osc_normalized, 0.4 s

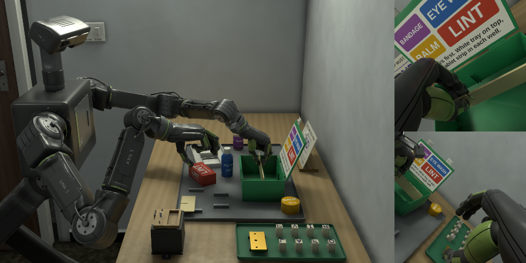R 481 -182 232, 39 13 -91, 86 29 41, 58, tips 15 10 124, 23 83 125, 6 84 125, -10 40 66, -22 39 59. L 676 101 86, 9 0 -100, -99 -7 -9, 0, tips 15 -40 124, 24 -52 126, 6 -54 125, -10 -43 56, -22 -41 51. Base. Camera 517 -1423 778, -4 93 -35, 100 3 -2

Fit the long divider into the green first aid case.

[0.000, 0.000, 0.000, 0.000, 0.000, 0.000, -0.21, 0.000, 0.000, 0.000, 0.000, 0.000, 0.000, 0.000, 0.000, 0.000, 0.000, 0.000, 0.000, 0.000, 0.000, 0.000, -0.005, 0.002, -0.027, 0.000, 0.000, 0.000, 1.00, 0.000, 0.000, 0.000, 0.000, 0.000, 0.000, 0.000, 0.000, 0.000, 0.000, 0.000, 0.000, 0.000, 0.000, 0.000, 0.000, 0.000, 0.000]
